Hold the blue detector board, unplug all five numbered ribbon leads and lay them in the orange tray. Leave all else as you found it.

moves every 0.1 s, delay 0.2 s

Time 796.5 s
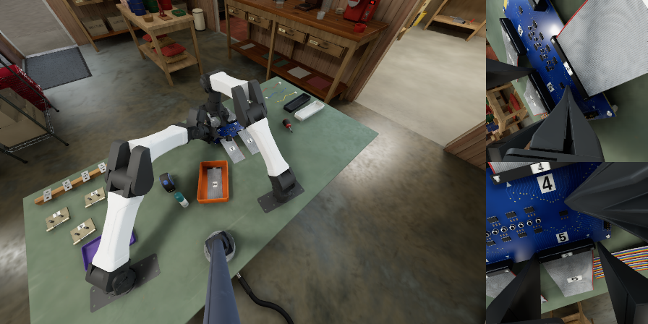C556 R464653413479598504412483456075 L468655400516572568469569434000

L473565446471501517500
L471568441468502518500
L470566442
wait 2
R499500499500500500483
hold
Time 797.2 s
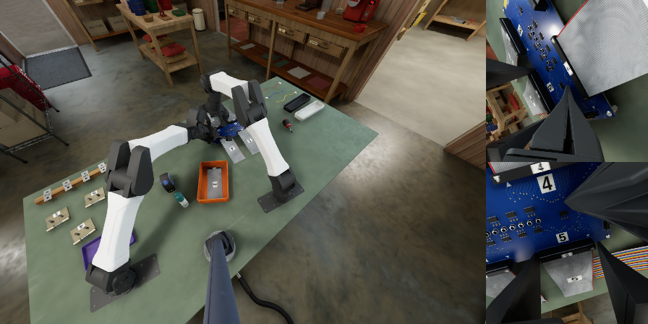C556 R464653413479598504412483456075 L468656399516573566469568433000

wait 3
R502500501501500498500
R505500503503500495500
R508498505505500492500
R509497505506500492500
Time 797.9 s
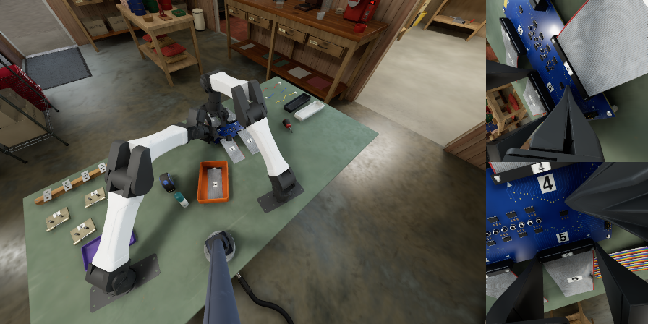C556 R464653413480598504412484456068 L468656399516573566469568433000

R504496502502501498500
R496495498497501506500
R487492493493500512500
R483490491491500515500
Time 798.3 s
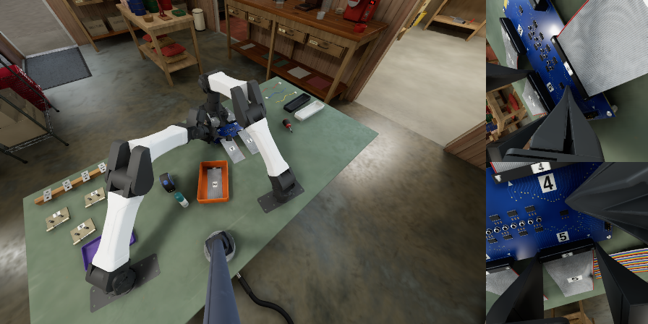C556 R464652413483598506411487456068 L468656399516573566469568433000

R489491495496500509500
R496494499502500500500
R504496503506500492500
R509496506508500489500
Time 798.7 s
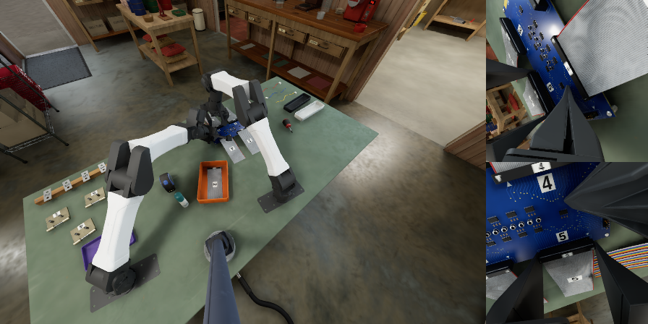C556 R464652413476597502412480456068 L468656399516573566469568433000

R504495503504501496500
R495494498498500505500
R488493494493500512500
R485491492492500515500
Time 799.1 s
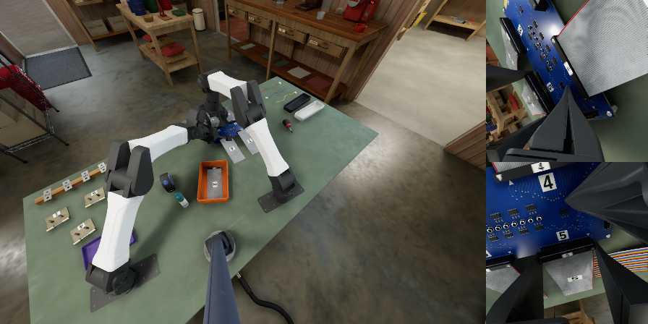C556 R465652414484598507411488456068 L468656399516573566469568433000

R490492495496500508500
R496495499501500500500
R497496500502500498500
R499498500
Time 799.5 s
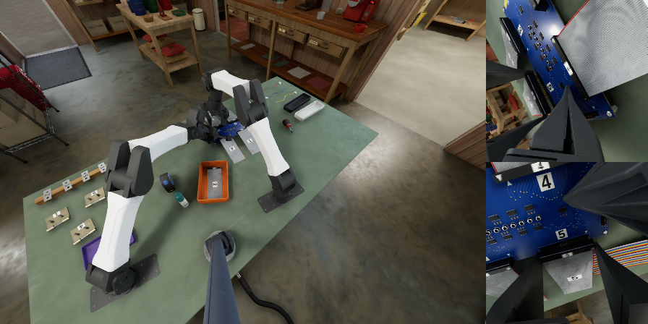C556 R463650413476597503412480456068 L468656399516573566469568433000

R499499499
hold
hold
R507486498501502501500 L477552454476502515500
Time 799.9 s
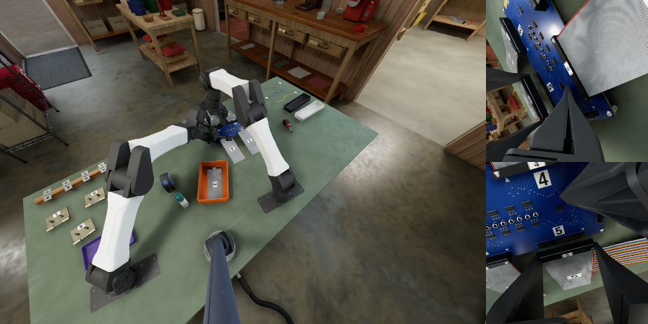C556 R463650413478597504412482456068 L468656399516573566469568433000

R516470497503504501500 L482540466482501512500
R523456493504505501500 L487528477488501509500
R529451490505507501500 L491518486492501506500
R532449483505508500500 L496505496498501503500
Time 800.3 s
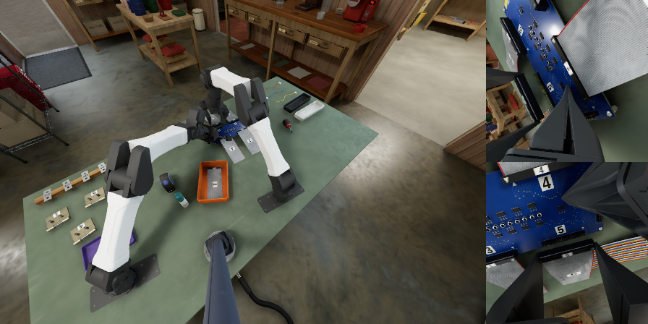C556 R467643412477597507411482458068 L468655400517572568470569434000

R533451475505509499500 L501495503502501501500
R534455465505510497500 L500494504503500500500
R533460458505510497500 L499496503
R533468452504510496500 L499495500
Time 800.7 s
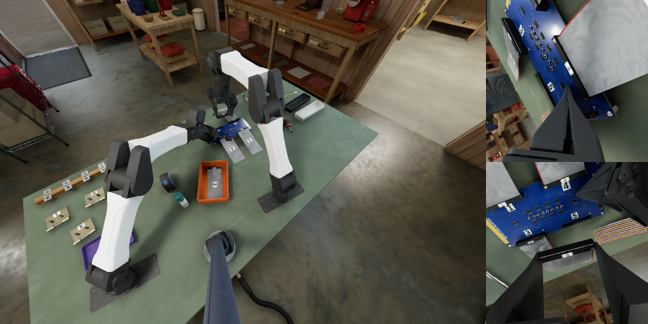C556 R478624406478596517407485466068 L469652402518569570471572437000

R531474448504510496500 L497488500
R528481444504511496500 L494484500500502501500
R524486442504511497500 L490483501500503500500
R520493438503511497500 L484484503500506500500
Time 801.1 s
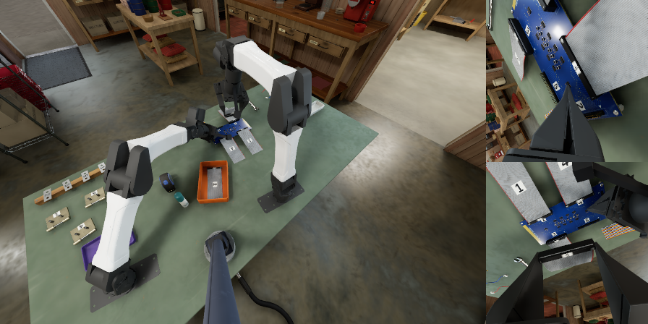C556 R490613388485596525403491478068 L468649402518569570471572437000

R515499436502510497500 L480486505501508499500
R507505436501508498500 L480487505501509499500
R499509435500507499500 L484488505501509498500
R490512438499506500500 L489492505502509498500
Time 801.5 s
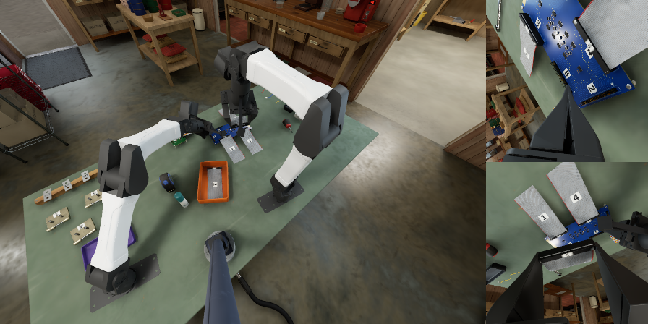C556 R496611365492595530401495490068 L462644403524568569466573440000

R482514441498505501500 L494498504502509499500
R474517444497503503500 L499503502503509499500
R469518445496502504500 L503505502503509499500
R464517448495502505500 L506506501503509498500
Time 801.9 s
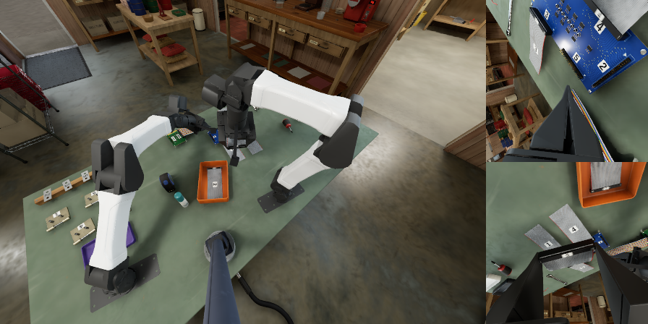C556 R492615342493596529400493497068 L459641405533566568461575446000

R462515452495502505500 L507506501504508498500
R466517462496501503500 L506505501503507499500
R474522472497500501500 L504504501502505499500
R483530484498500498500
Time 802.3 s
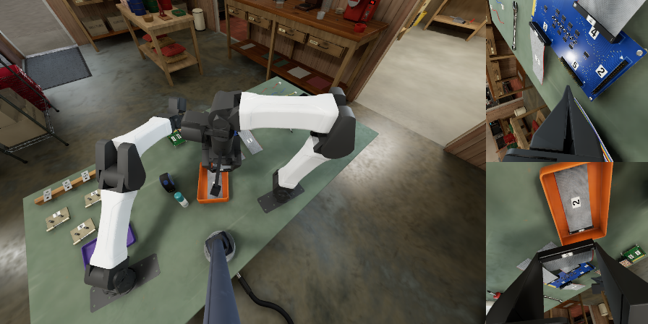C556 R478621323487597523401487500068 L460643405542562566457578454000

R490537493499500495500 L501501500501501500500
R491544498500500493500
R491548500500500492500 L500501500
R493548500500500492500
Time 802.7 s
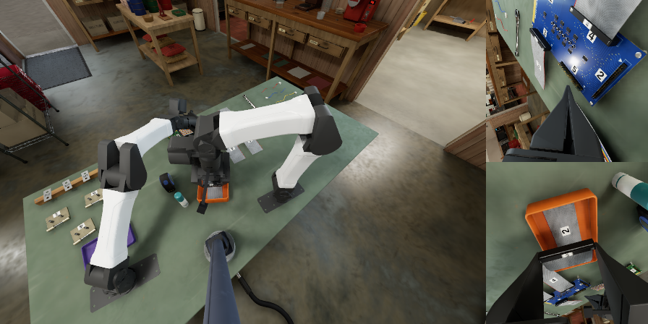C556 R472633318491597521400491500068 L461644405544561566456579457000

R496545499500500493500
R498536500500500495500
R499526500
R499514500
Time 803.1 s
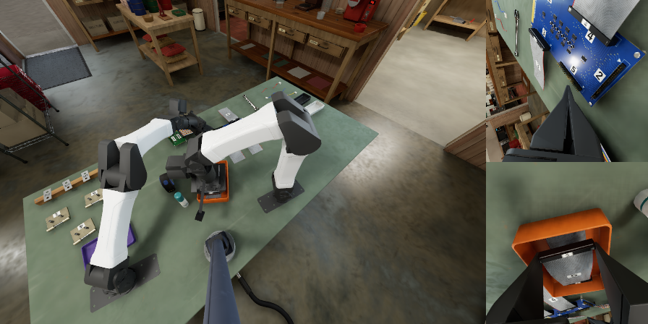C556 R470650318500598522400500500068 L461644405544561566456579456000

hold
hold
R499502500500500500510
hold
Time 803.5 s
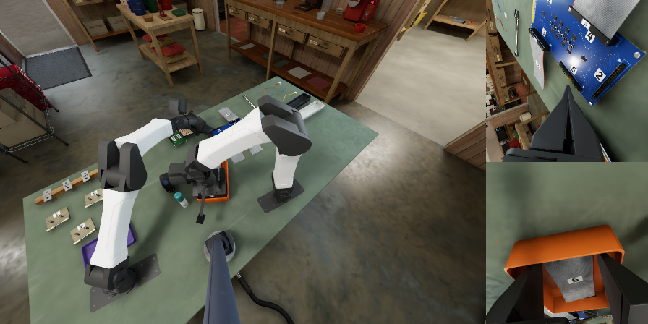C556 R470655318502598522400502500068 L461644405544561566456579456000

R499502500
hold
R499498500 L499498501
R499486500 L497494501502502499500
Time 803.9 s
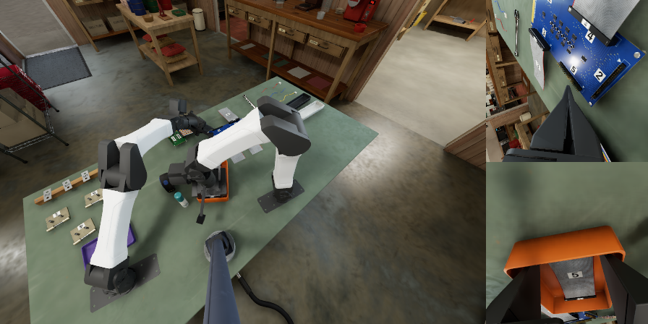C556 R470655318502598522400502500075 L461644405544561566456579456000

R500471502 L495489502503503499500
R502464514501497502500 L492489503503504499500
R505466529501495503500 L490490503504504498500
R509474544502492504500 L490494503504504498500
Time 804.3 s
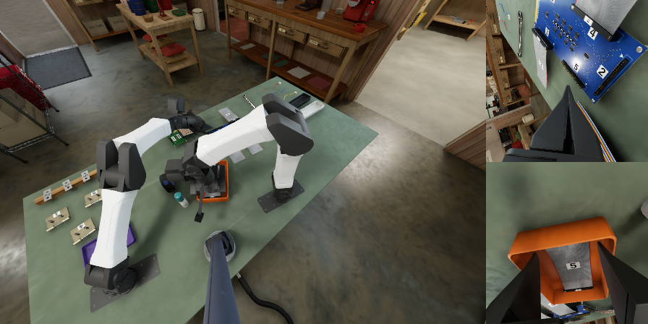C556 R470647319501598522400501499075 L460642406547559566456580460000

R512483552503491505500 L490498503503505498500
R514491556504490506500 L491499503503505499500
R514495558504490506500 L492500503502505499500
R513497559505490506500 L493501502502504499500
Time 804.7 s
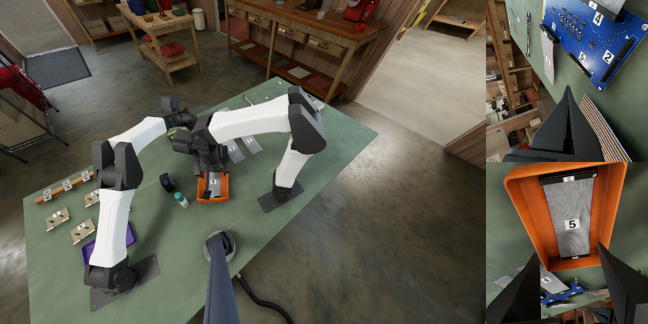C556 R473639337492597524401494488075 L456640407552555566455583466000

R512498559505490506500 L496502501502504499500
R511501558505490506500 L499504500501504499500
R509502558505490506500 L502506500501504500500
R505505559505490506500 L508509499500504500500
